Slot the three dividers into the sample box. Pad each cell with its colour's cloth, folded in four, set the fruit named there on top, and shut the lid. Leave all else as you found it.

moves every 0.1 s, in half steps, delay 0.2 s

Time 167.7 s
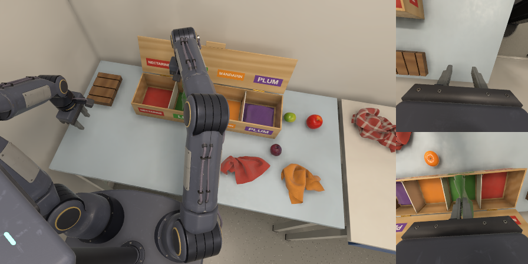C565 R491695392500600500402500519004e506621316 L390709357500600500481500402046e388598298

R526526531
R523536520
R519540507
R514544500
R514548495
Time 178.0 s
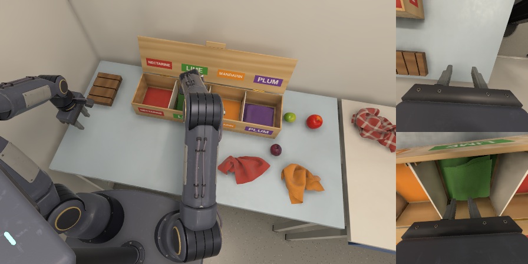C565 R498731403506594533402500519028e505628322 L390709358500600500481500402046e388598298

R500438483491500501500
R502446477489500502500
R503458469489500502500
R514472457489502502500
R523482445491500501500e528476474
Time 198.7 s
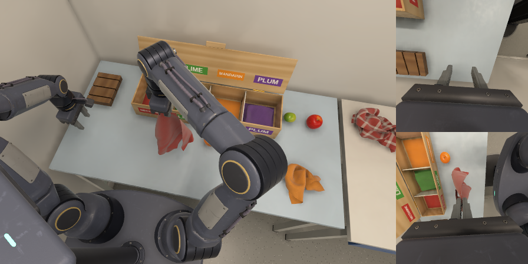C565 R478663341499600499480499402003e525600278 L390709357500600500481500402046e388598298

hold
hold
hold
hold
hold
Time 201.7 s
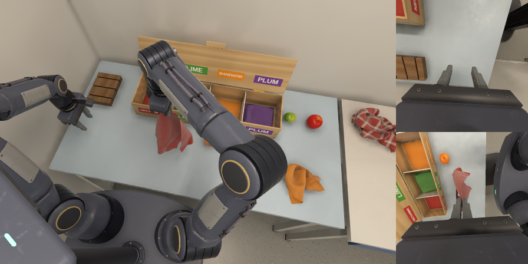C565 R479663341499600499472499404003e525600278 L395709356511599498481500402046e386598298

R505498497500526500500 L556500476493500464500
R503496498500526500500 L556500476493500461500
R503496498500526500500 L556498476493500461500
R505496497500526500500 L555498477493500464500
R505496497500526500500 L555498477493500464500
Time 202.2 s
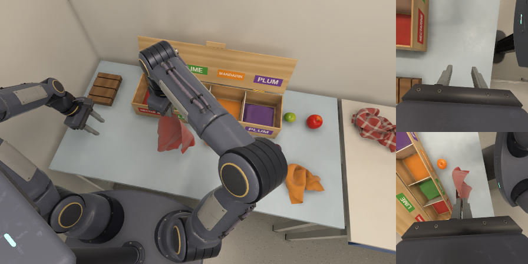C565 R480662341500600499452499413003e525599277 L409709350542590492481500402046e383600301

R505496497500528500500 L555496477493500461500
R505496497500528500500 L552496477493500461500
R505496497500526500500 L552496477494500463500
R503498498502526499500 L552496477493500464500
R503496498502526499500 L555494477491500462500
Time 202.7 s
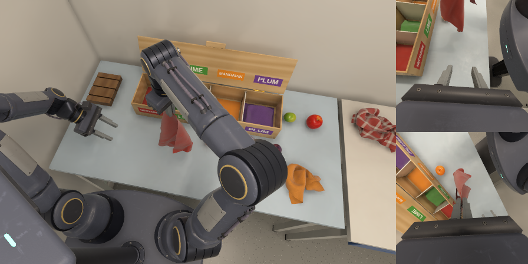C565 R481661341499600499431499427003e524599275 L423709345570570486481500402046e380604308

R505496497500526500500 L553494479493500464500
R505496497500526500500 L552494477494500463500
R505498497500526500500 L550494478494498463500
R505498497500526500500 L550492478491498462500
R503496498500526500500 L549492476491500462500
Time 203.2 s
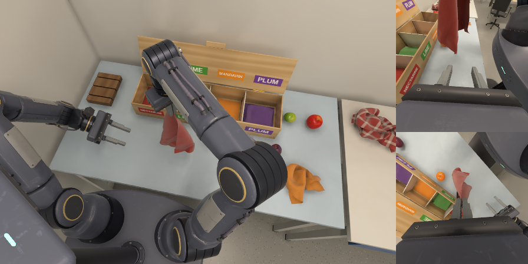C565 R482661341500600500416500446003e524598274 L438708339589542483481500402046e377612320

R503496498500526500500 L548494477494500463500
R503496498500524500500 L541494482495500467500
R505496497500520500500 L535494484495500472500
R505498497500514500500 L527494486495500479500
R503498498500512500500 L521496488496500483500
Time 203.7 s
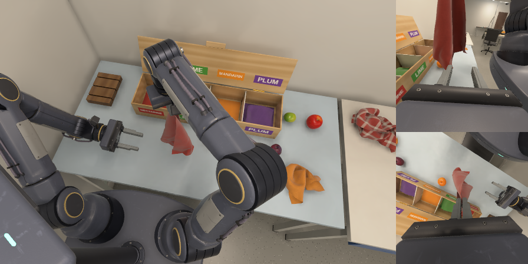C565 R483660341500600500406500467003e524598274 L450706335598510481481500402046e375626333

L513498494
hold
L501498497500500500500
hold
hold
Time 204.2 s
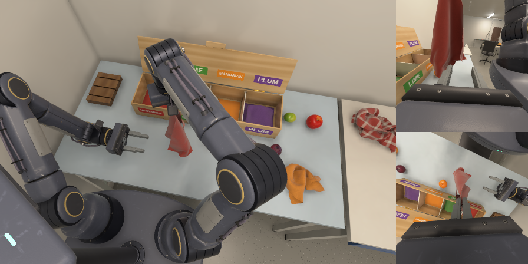C565 R483660341500600500404500474003e524598273 L453706333598500481481500402046e375630336

hold
L501500497
L499502496
hold
hold
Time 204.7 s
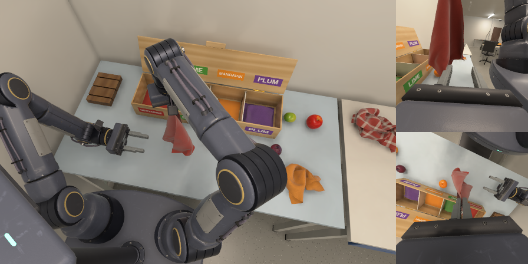C565 R483660341500600500404500473003e524598273 L453706333598500481481500402046e375630336

hold
hold
hold
hold
hold
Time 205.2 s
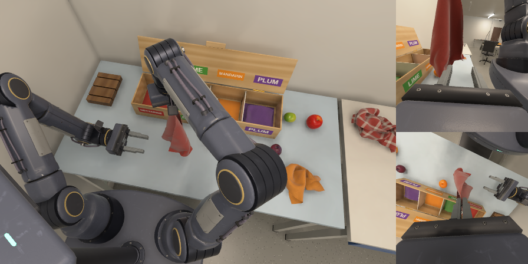C565 R483660341500600500404500473003e524598273 L453706333598500481481499402046e375631336

hold
hold
hold
hold
hold
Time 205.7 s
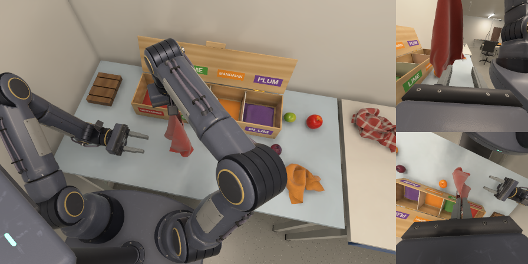C565 R483660341500600500404500473003e524598273 L453706333598500481481499402046e375631336

hold
hold
hold
hold
hold
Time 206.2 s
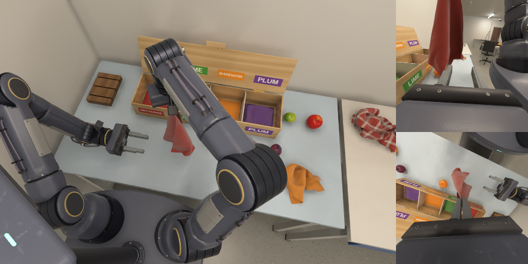C565 R483660341500600500404500473003e524598273 L453706333598500481481499402046e375631336

hold
hold
hold
hold
hold
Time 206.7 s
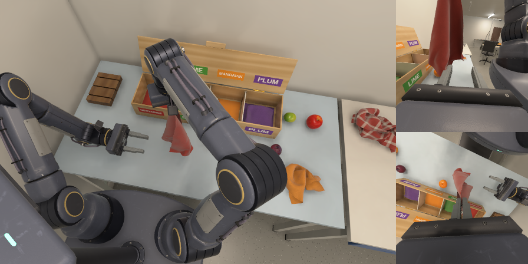C565 R483660341500600500404500473003e524598273 L453706333598500481481499402046e375631336

hold
hold
hold
hold
hold
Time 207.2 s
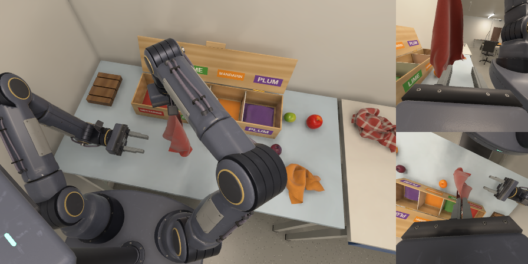C565 R483660341500600500404500473003e524598273 L453706333598500481481499402046e375631336

hold
hold
hold
hold
hold
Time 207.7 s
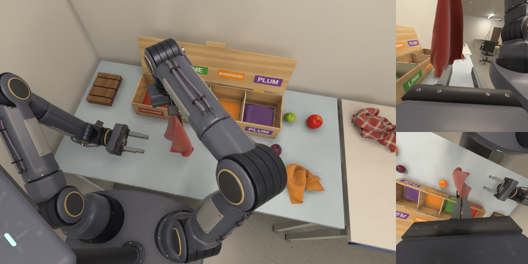C565 R483660341500600500404500473003e524598273 L453706333598500481481499402046e375631336

hold
hold
hold
hold
hold
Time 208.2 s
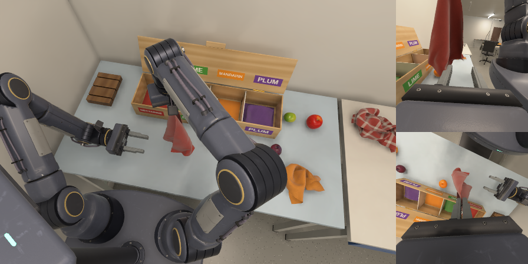C565 R483660341500600500404500473003e524598273 L453706333598500481481499402046e375631336

hold
hold
hold
hold
hold
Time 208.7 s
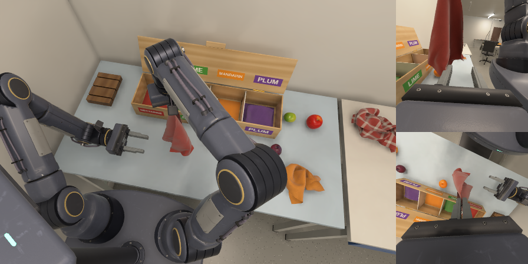C565 R483660341500600500404500473003e524598273 L453706333598500481481499402046e375631336

hold
hold
hold
hold
hold
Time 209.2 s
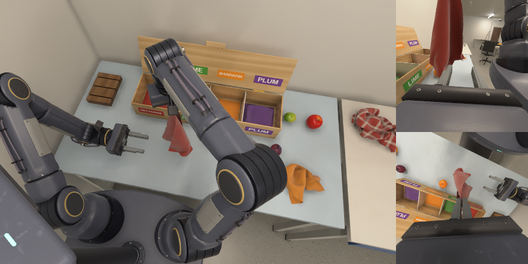C565 R483660341500600500404500473003e524598273 L453706333598500481481499402046e375631336

hold
hold
hold
hold
hold
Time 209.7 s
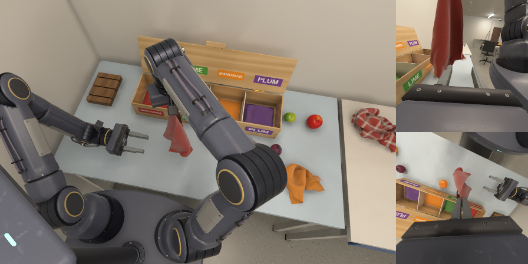C565 R483660341500600500404500473003e524598273 L453706333598500481481499402046e375631336

hold
hold
hold
hold
hold
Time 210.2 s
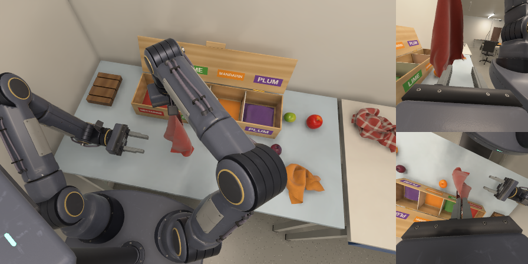C565 R483660341500600500404500473003e524598273 L453706333598500481481499402046e375631336

hold
hold
hold
hold
hold
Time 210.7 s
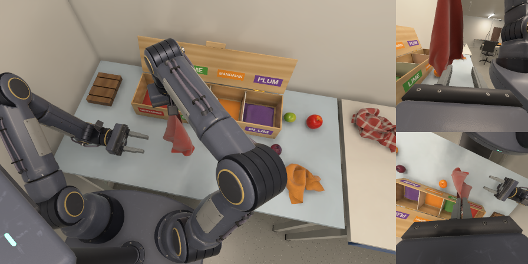C565 R483660341500600500404500473003e524598273 L453706333598500481481499402046e375631336

hold
hold
hold
hold
L509498496500500500492
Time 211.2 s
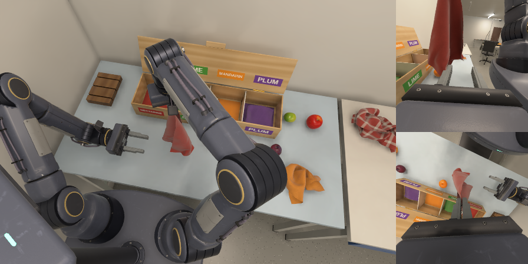C565 R483660341500600500404500473003e524598273 L453706333598500481481499402046e375631336

L520498494
L532498490
L541500489
L544500490
L542498491e528504513
